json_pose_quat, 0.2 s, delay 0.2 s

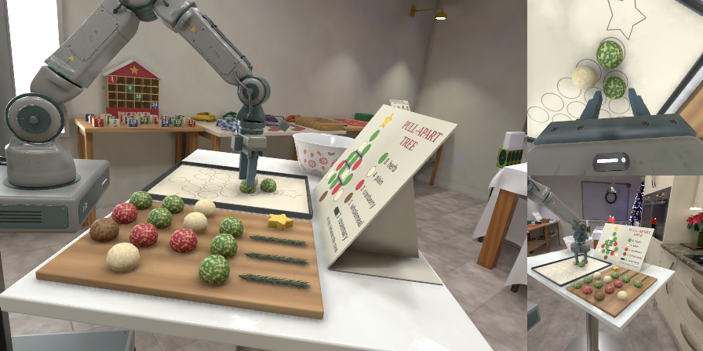R 566 -72 43, 0 0 -100, 18 -98 0, 48. Base. Camera 412 -912 303, 22 93 -28, 97 -20 10
{"arm": {"position": [0.566, -0.072, 0.043], "rotation": [0.000, 0.996, 0.093, 0.001], "gripper": 0.048}, "base": [0.000, 0.000, 0.000]}

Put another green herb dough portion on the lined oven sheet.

{"arm": {"position": [0.546, -0.143, 0.081], "rotation": [0.002, 0.995, 0.103, 0.000], "gripper": 0.062}}
